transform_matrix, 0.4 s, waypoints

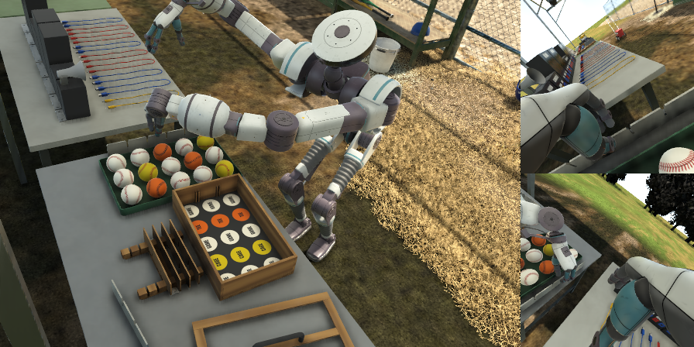R 533 -594 342, 1 0 -100, 99 -15 1, 119, tips 21 -14 152, 30 130 154, 6 130 155. L 722 -450 83, -3 -7 -100, 35 93 -8, 18, tips 21 -39 153, 34 -77 154, 9 -77 154. Base. Camera 1653 760 1170, -62 -44 -65, -65 75 11
right matrix: 0.151 0.989 0.006 0.533 0.989 -0.151 0.002 -0.594 0.003 0.005 -1.000 0.342; gripper: 0.119; thumb: 0.021 -0.014 0.152; index: 0.030 0.130 0.154; middle: 0.006 0.130 0.155
left matrix: -0.938 0.346 -0.026 0.722 0.347 0.935 -0.074 -0.450 -0.001 -0.079 -0.997 0.083; gripper: 0.018; thumb: 0.021 -0.039 0.153; index: 0.034 -0.077 0.154; middle: 0.009 -0.077 0.154
base: 0.000 0.000 0.000

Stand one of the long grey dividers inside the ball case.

left matrix: -0.940 0.341 -0.027 0.722 0.342 0.936 -0.078 -0.450 -0.001 -0.083 -0.997 0.042; middle: 0.009 -0.078 0.154
